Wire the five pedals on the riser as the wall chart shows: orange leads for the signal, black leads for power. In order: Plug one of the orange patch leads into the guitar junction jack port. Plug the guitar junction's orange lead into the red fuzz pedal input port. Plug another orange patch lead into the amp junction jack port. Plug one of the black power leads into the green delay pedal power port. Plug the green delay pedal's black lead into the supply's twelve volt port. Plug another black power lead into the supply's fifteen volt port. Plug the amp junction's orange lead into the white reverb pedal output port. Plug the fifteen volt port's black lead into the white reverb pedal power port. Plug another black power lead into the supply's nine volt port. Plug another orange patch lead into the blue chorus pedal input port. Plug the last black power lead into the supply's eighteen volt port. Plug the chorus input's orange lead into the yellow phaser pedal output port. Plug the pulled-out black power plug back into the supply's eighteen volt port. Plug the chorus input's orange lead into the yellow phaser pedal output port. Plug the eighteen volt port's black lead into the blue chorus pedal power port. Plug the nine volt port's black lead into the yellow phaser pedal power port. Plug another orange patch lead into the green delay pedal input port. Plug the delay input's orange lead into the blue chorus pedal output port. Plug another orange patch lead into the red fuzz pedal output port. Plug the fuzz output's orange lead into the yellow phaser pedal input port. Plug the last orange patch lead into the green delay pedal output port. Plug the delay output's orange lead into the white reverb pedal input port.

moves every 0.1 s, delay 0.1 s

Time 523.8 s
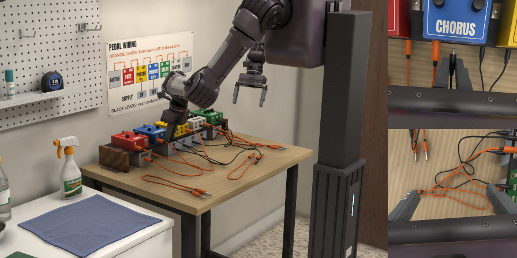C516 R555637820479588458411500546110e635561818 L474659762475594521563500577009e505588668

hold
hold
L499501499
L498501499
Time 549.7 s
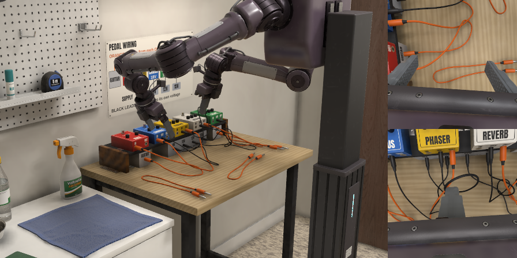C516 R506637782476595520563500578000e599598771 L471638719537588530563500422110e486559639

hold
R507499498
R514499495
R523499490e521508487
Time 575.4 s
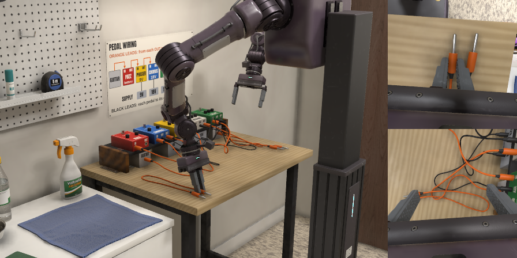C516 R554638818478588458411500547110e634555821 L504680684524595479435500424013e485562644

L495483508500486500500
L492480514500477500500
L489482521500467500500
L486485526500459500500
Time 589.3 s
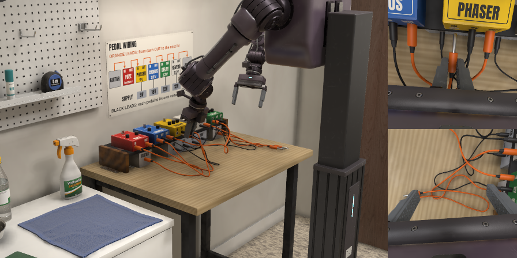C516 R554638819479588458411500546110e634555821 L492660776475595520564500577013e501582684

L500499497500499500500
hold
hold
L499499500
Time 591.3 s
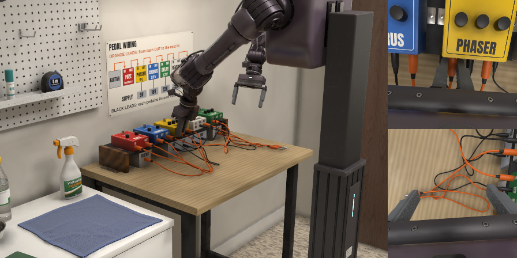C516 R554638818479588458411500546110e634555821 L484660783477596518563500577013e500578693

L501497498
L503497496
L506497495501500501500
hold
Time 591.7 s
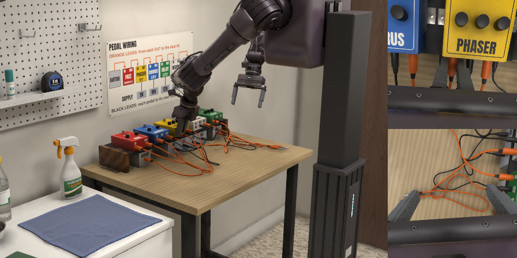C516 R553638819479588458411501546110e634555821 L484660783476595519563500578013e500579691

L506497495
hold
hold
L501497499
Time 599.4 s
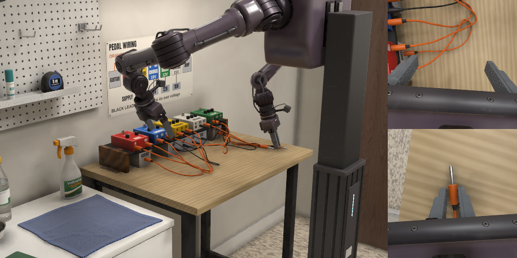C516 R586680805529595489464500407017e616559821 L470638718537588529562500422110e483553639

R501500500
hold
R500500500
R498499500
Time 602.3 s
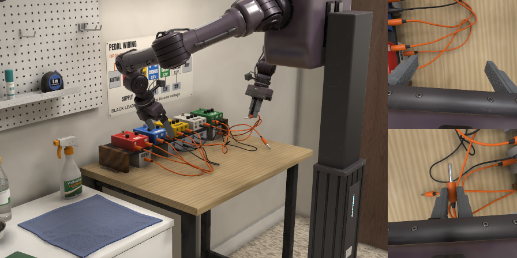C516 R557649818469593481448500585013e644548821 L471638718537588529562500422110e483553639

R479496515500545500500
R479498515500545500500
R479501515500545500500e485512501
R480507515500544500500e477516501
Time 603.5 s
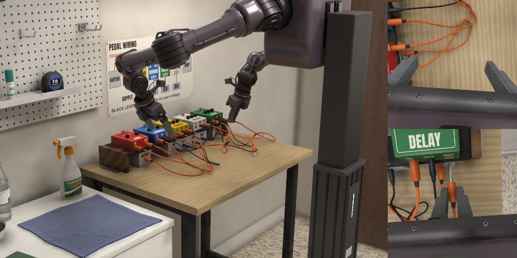C516 R539659832472593523564500577013e629562819 L471638718537588529562500422110e483553639

hold
hold
hold
R499499500500501499500
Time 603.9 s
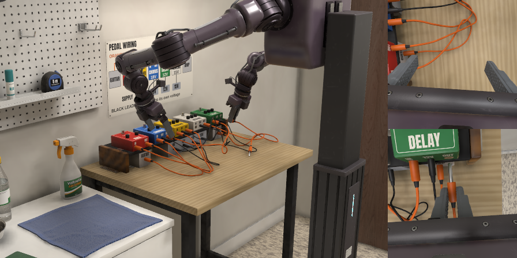C516 R538659833472593523564500577013e629562819 L470638718537588529562500422110e483553639

R497499502
R495499504
R494499505
R493499506
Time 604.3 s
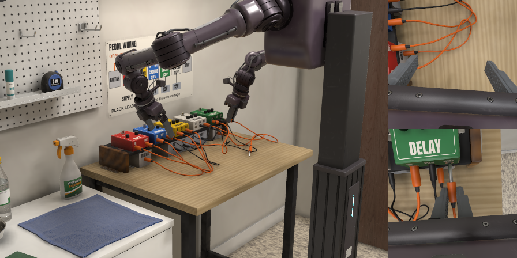C516 R536659834473593523564500577013e626563819 L471638718537588529562500422110e483553639

R492499506
R493499506
R492498507
R490498508501501501500
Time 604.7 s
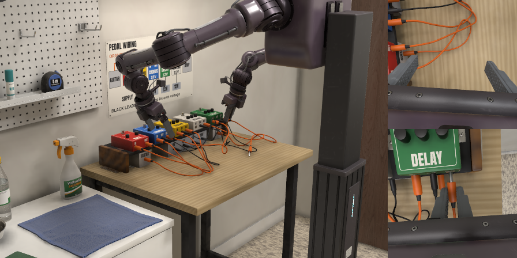C516 R534659836473594522564500577013e622564819 L471638718537588529562500422110e483553639

R490498508
R489498510
R487498511
R486498512
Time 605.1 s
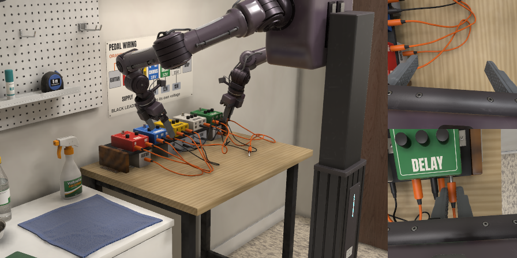C516 R532659837474594523564499577013e620564818 L471638718537588529562500422110e483553639

R487498512
hold
R492497507
R495498505
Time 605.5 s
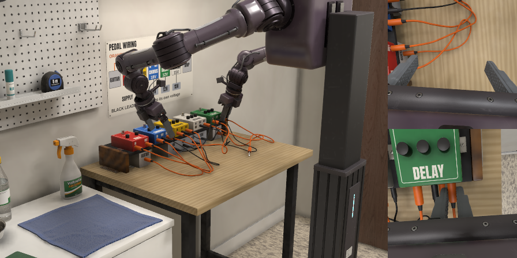C516 R531659838475594522564499577013e618565818 L471638718537588529562500422110e483553639

R498498502e502496502
R500498500e503496502
R502498498
R502498498
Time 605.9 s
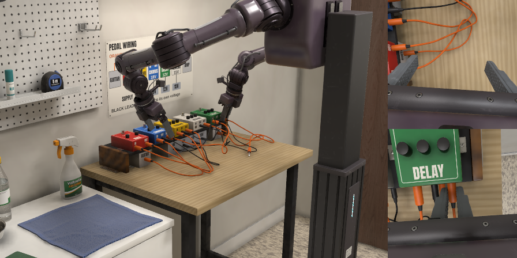C516 R531659838473594523564500577013e620563819 L470638718537588529562499422110e483553639

R502498498500500501500
hold
hold
R501499499
hold
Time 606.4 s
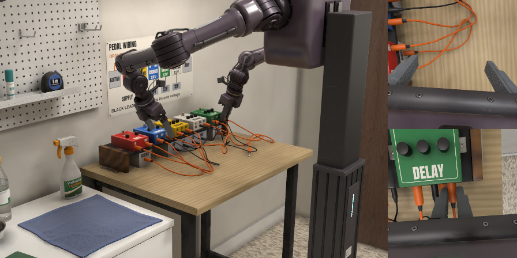C516 R531659838473594523564500577013e620563819 L470638718537588529562500422110e483553639

hold
hold
R501499499
hold
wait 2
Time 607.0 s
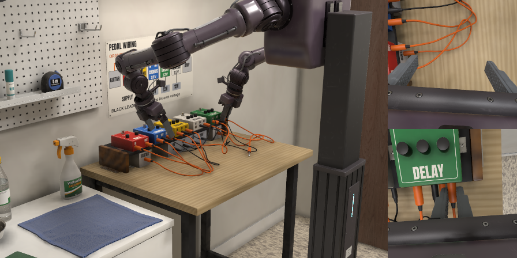C516 R531659838473594523564500577013e620563819 L471638718537588529562500422110e483553639

R501499499500500500510
R501499499500500500507
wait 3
R501499500
hold
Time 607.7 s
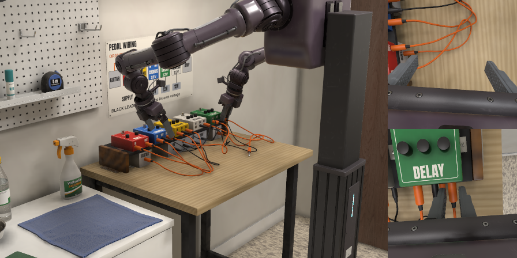C516 R531659838473594523564500577020e620563819 L471638718537588529562500422110e483553639

R502495499
R503489498500499500500
R506483493500494500500
R509478487500486500506
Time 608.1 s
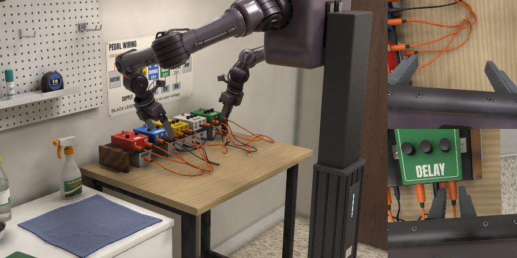C516 R532655837472594522561500579020e623561820 L470638718537588529562500422110e483553639

R513479479500475500500
R518486472500466499500
R521495467499460498500
R521502465499457499500
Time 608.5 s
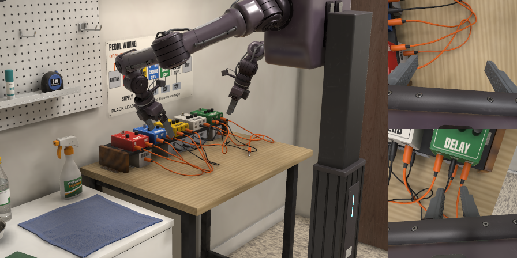C516 R539649825467594506517500599026e632555822 L471638718537588529562500422110e483553639

R522508465500456499500
R524514465500456499500e501496501
R524518465500457499500e495500501
R524521465500457499500e490504501
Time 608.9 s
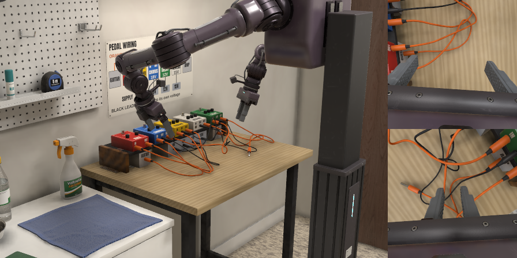C516 R549655810472595484451500587026e635553822 L471638718537588529562500422110e483553639

R524523466501458499500
R523522470501460499500
R518518476500468500500
R513512484500478500500
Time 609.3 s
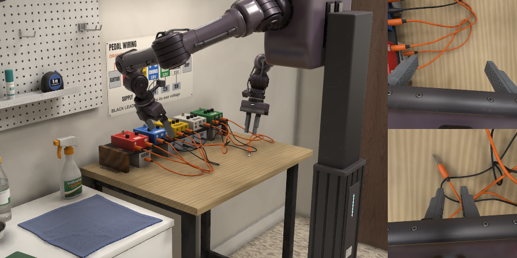C516 R558664797486595472411500546026e630556822 L470638718537588529562500422110e483553639

R508506491501488500500
R503502496
hold
hold
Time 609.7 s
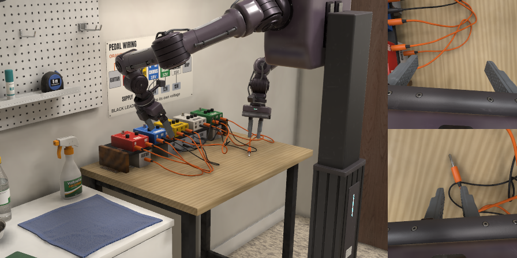C516 R560666794489595471407500536026e629557822 L471638718537588529562500422110e483553639

R500501500501499499500
R497507496507493497500
R493514492514488496500
R491520490517486496500
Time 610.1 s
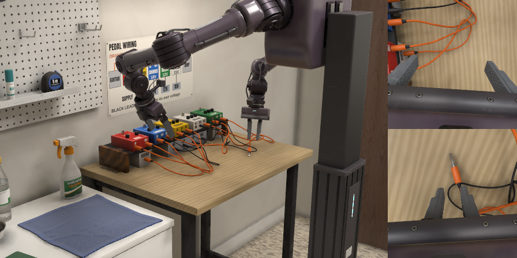C516 R558670793495598481404500527026e622560821 L471638718537588529562500422110e483553639

R491524491516486497500
R495520494510491498500
R500513498504497499474
R503506500
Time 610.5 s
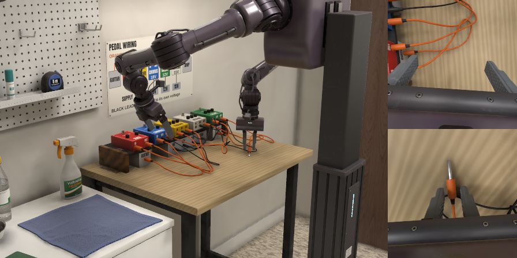C516 R555678790500600496401501513026e612566817 L470638718537588529562500422110e483553639

hold
R501500500
hold
hold
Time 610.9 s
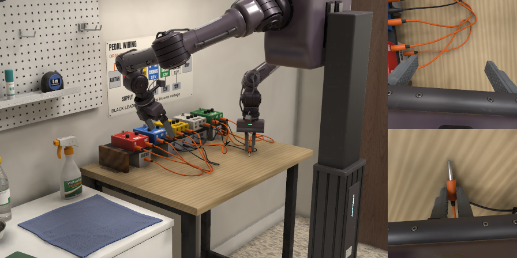C516 R556679790500600496401501513013e612566817 L471638718537588529562500422110e483553639

hold
R501499500
hold
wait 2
R501494500500501500500
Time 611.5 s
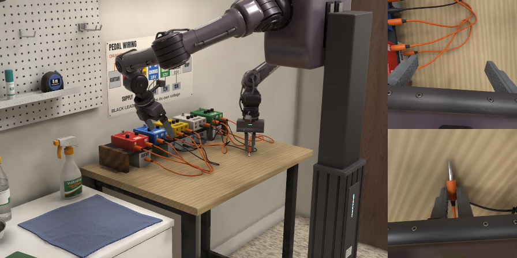C516 R556679790500600496401501513013e612566817 L470638718537588529562500422110e483553639

R500487500499502500500
R498477499498508501500e504489506
R496467497496515501500
R491459497493525502500
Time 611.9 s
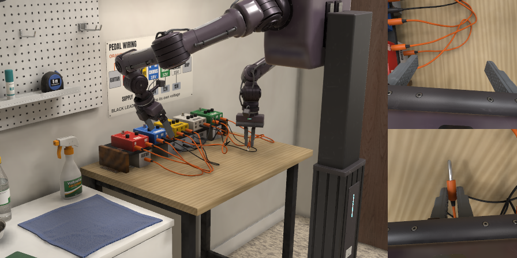C516 R554669790498600493403500526013e615562820 L470638718537588529562500422110e483553639

R485456497492534503500
R479459498493540504500
R475465499494543505500
R471471502496543505500
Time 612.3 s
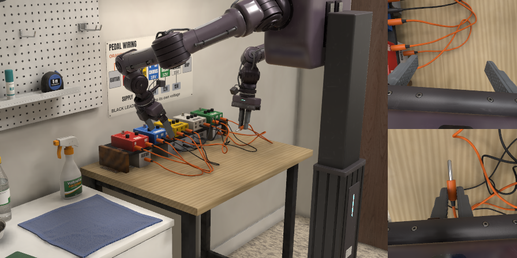C516 R545651789485598487434500575013e622558821 L471638718537588529562500422110e483553639

R468475504498544504500e489500500
R465480505499544503500
R463484508499544503500
R463489510500544502500
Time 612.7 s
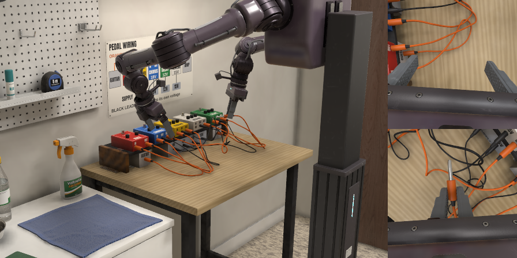C516 R529642792475597499496500600013e615560820 L470638718537588529562500422110e483553639

R464493511500543501500
R465498511501539501500
R469501511501534501500
R478502509501525501500
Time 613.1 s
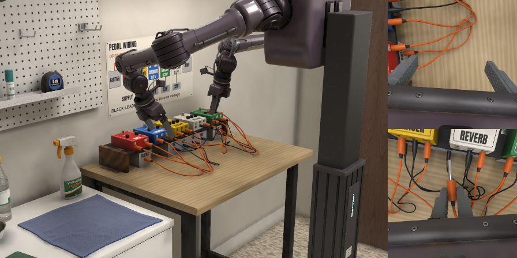C516 R513641797478597514553500585013e598565814 L470638718537588529562500422110e483553639

R487502506500515501500
R495501503500507501500
R500499502
hold
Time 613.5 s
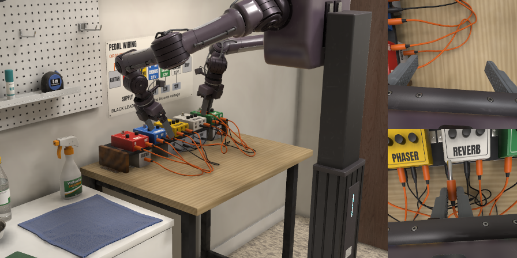C516 R509642799479596517564500576013e594566812 L470638718537588529562500422110e483553639

hold
hold
R502503499
R503508500
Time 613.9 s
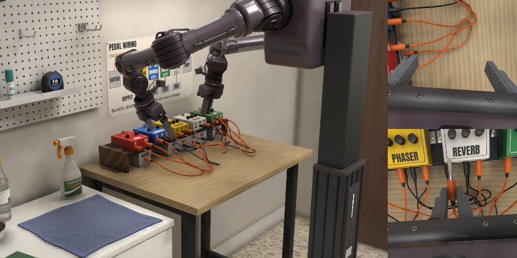C516 R509642799479596517564500577013e594566812 L470638718537588529562500422110e483553639

R504515500e499501499
R505520500
R504522500
R504523500
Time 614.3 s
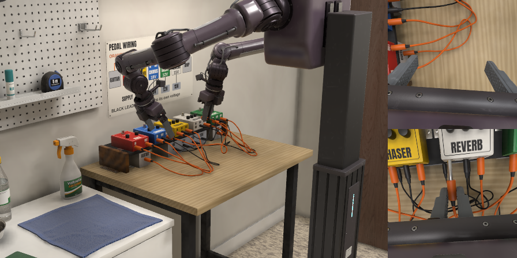C516 R511651799479596517564500577013e595568811 L470638718537588529562500422110e483553639

R503521499
R503518499
R503513499
R502508500500500500500 L502499500
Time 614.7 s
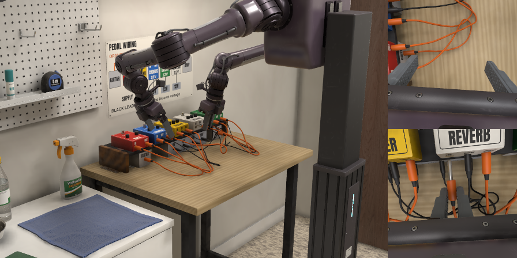C516 R511659798479596517564500577013e596570810 L470638718537588529562500422110e483553639

R502503500
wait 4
R502499500
hold
R502499500
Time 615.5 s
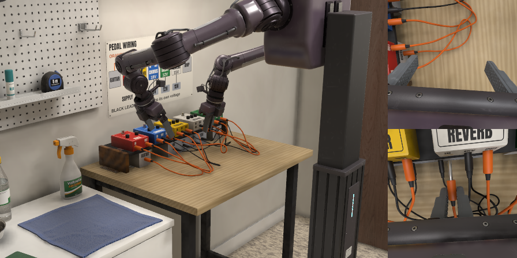C516 R511660798480596517564500577013e596571809 L470638718537588529562500422110e483553639

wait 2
R500499501
R499499502
R496498504
R494499506
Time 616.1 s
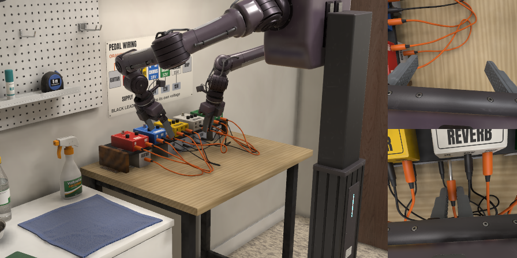C516 R510660799480596517564500577013e595571809 L470638718537588529562500422110e483553639

R493499506
R493498507500500500500
R493498507
R493498508
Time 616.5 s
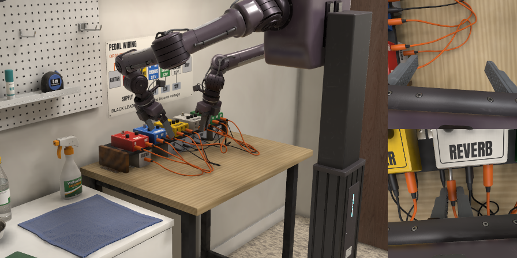C516 R507660802480597517564500577013e592570808 L471638718537588529562500422110e483553639

R493498508
R492497508
R490497509
R490498510501501502500
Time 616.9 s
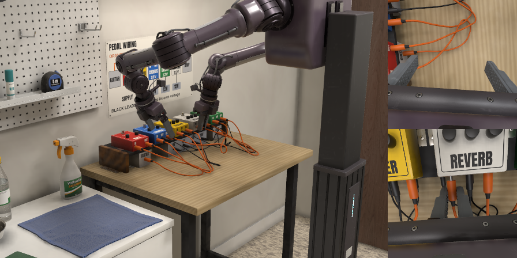C516 R505660804481597516564500577013e589570807 L471638718537588529562500422110e483553639

R491498509
R492498508
R493498508
R493498507
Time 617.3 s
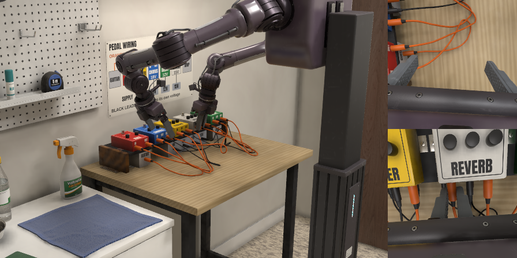C516 R504660804481597516564500577013e588569807 L471638718537588530562500422110e483553639

R496498505
R499499502
R502499500
R504499498500500501500e501498502
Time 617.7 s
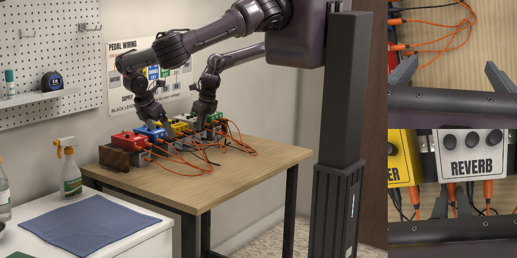C516 R504660804480596517564500577013e590570807 L470638718537588529562500422110e483553639

R504499498500500500500
R504499498
hold
hold
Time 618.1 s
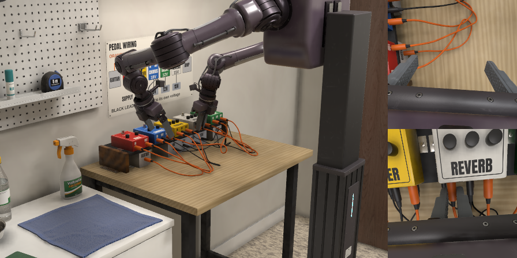C516 R504660804480596517564500577013e590569808 L470638718537588529562500422110e483553639

R502499500
R502499500500500500500
hold
hold
R502499500
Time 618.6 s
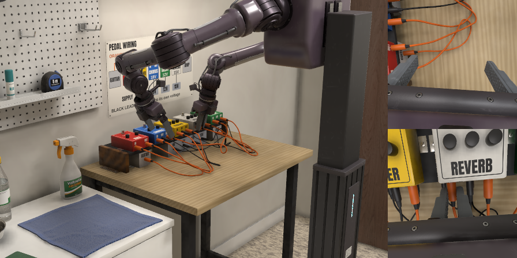C516 R504660804480596517564500577013e590569808 L470638718537588529562500422110e483553639

hold
hold
hold
R502499500500500500510
R502499500500500500507
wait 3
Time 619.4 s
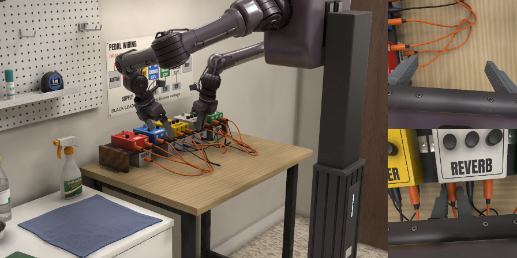C516 R504660804480596517564500577022e590569808 L470638718537588529562500422110e483553639

R502496499
R503492498
R505484498
R507475498500499501540
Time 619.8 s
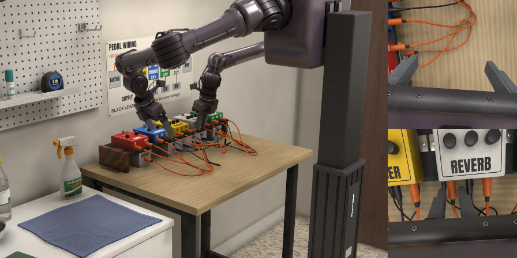C516 R505657804480596517564500577020e591568809 L470638718537588529562500422110e483553639

R512469495501498502540
R519466491503496503540
R528468487504494504540
R537474482504493505540e535492516
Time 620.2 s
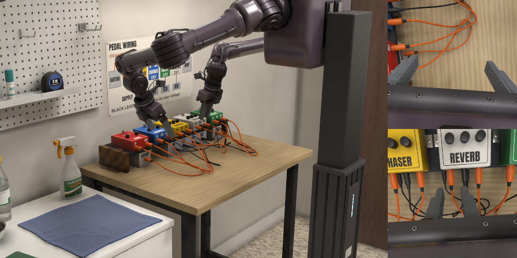C516 R511644801475595519560500580041e600566815 L470638718537588529562500422110e483553639

R543482479503491506540
R547491477503491506540
R547498477503491505533
R543500478503492505500
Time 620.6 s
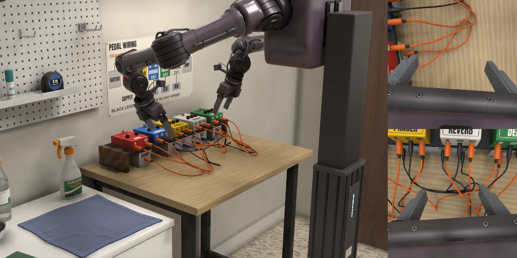C516 R530637791464591520549500587099e621562819 L471638718537588529562500422110e483553639

R534500482502494504500
R523500488501495503500
R512501494e512492502
R505501498
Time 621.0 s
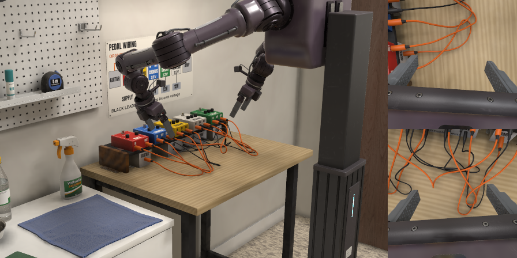C516 R543637784458589519541500591110e633559820 L471638718537588529562500422110e483553639

hold
hold
hold
hold
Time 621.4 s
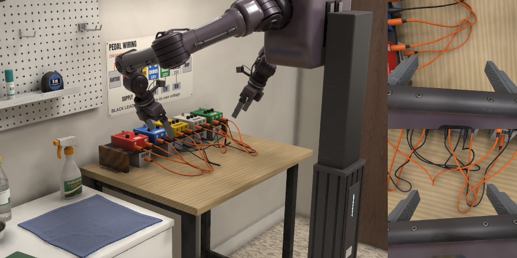C516 R543637784458589519541500591110e633558820 L470638718537588529562500422110e483553639

hold
R501500499
hold
hold
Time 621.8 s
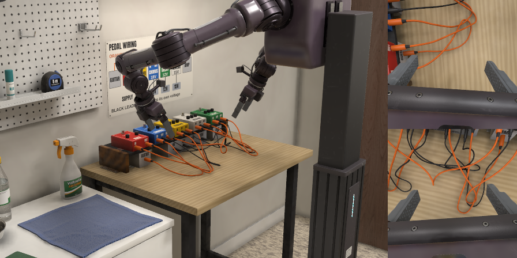C516 R543637784458589519541500591110e633558820 L471638718537588529562500422110e483553639

hold
hold
hold
hold
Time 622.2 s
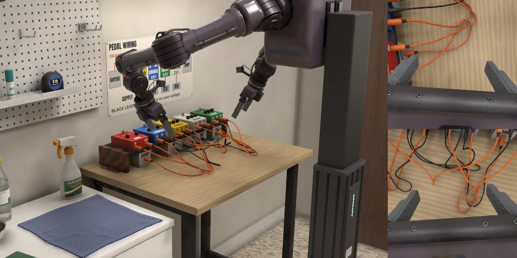C516 R543637784458589519541500591110e633558820 L471638718537588529562500422110e483553639

hold
hold
hold
hold
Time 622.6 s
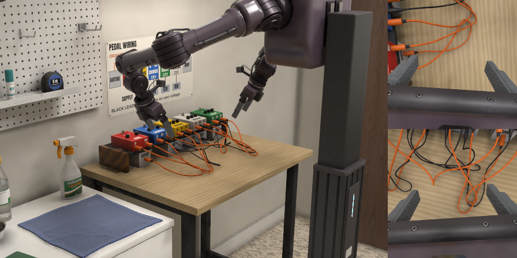C516 R543637784458589519541500591110e633558820 L471638718537588529562500422110e483553639

done
